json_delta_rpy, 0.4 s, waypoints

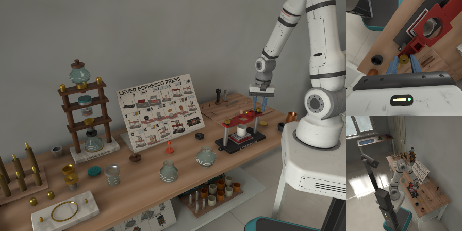R 278 -236 147, 0 -1 -100, 99 14 0, 32. Base. Camera 308 952 717, 29 -83 -47, -95 -32 -2

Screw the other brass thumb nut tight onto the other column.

{"arm": {"position": {"x": 0.0, "y": -0.3, "z": -0.1}, "rotation": {"roll": 0.1, "pitch": 0.0, "yaw": 24.7}}}
